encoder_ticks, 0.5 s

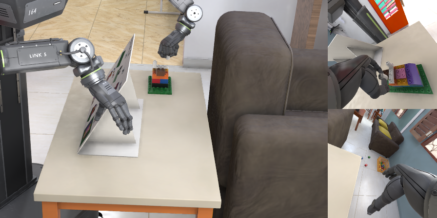R joints 54 58 -68 115 39 -68 59, 520 -227 242, 0 0 -100, 100 0 0, 81, tips 13 -10 103, 18 89 104, 3 90 105, -11 90 102, -24 88 86. L joints 55 80 -96 68 126 -80 -147, 291 519 125, 0 0 -100, 52 86 0, 5, tips 14 -26 90, 15 -49 92, 5 -37 53, -8 -36 47, -18 -35 43. Torso joints 672. Base. Camera 1198 -1279 923, -40 80 -45, 88 47 5
2661,2710,1280,3357,2486,1269,2724,81,13,-10,103,18,89,104,3,90,105,-11,90,102,-24,88,86,2679,2956,959,2824,3477,1133,375,5,14,-26,90,15,-49,92,5,-37,53,-8,-36,47,-18,-35,43,672,0,0,2048

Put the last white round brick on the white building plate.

2661,2710,1280,3357,2486,1269,2724,81,13,-10,103,18,89,104,3,90,105,-11,90,102,-24,88,86,2652,2921,955,2771,3508,1130,336,0,15,-31,88,16,-43,89,5,-37,54,-8,-36,47,-18,-35,43,672,0,0,2048
